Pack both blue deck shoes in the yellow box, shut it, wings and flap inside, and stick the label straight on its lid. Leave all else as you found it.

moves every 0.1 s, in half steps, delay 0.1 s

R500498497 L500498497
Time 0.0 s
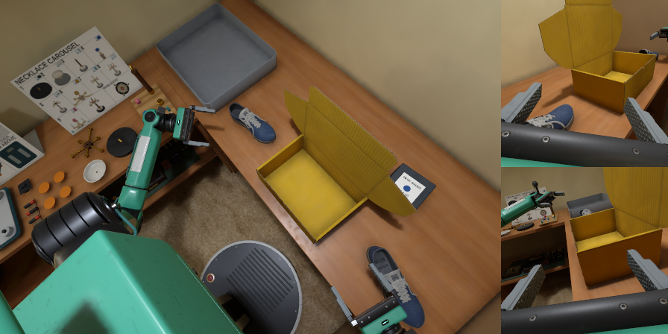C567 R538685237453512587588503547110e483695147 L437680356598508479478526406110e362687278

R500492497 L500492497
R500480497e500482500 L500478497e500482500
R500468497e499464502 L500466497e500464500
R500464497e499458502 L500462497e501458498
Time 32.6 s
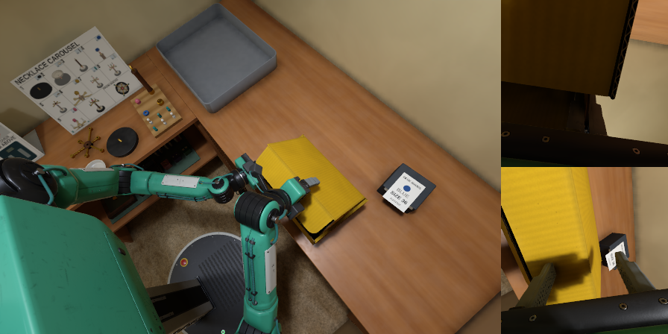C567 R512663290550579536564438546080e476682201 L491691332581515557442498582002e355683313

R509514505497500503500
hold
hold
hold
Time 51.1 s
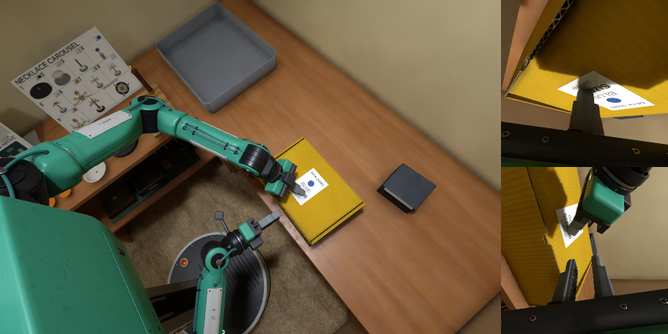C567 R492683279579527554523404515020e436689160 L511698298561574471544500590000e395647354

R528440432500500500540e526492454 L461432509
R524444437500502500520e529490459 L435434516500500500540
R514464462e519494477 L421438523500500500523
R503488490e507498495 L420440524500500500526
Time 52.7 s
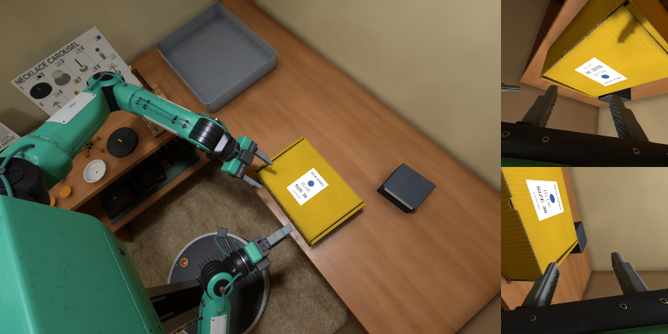C567 R498671265580528554524404515070e440687150 L483673307560574471543500590070e369632368

hold
hold
hold
hold
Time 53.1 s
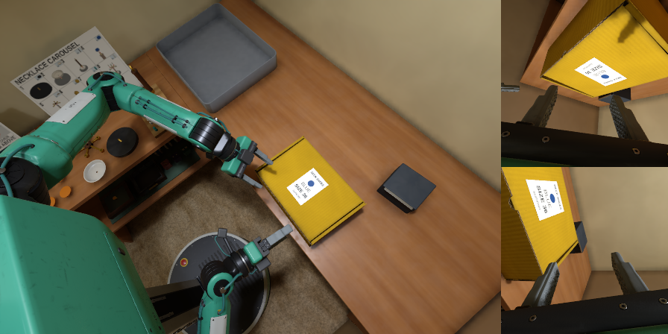C567 R498671265580528553524404515070e440687149 L483673307560574471543500590070e369632368

hold
hold
hold
hold
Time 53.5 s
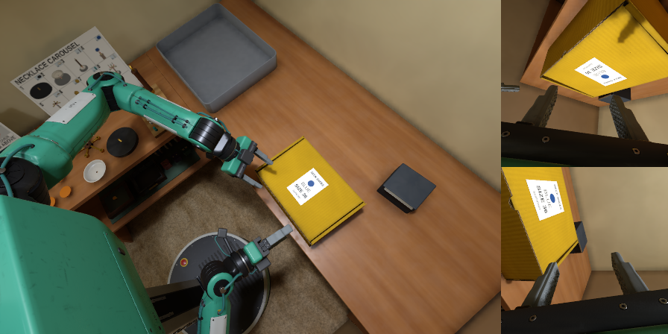C567 R498671265580528553524404515070e440687149 L483673307560574471543500590070e369632368

done
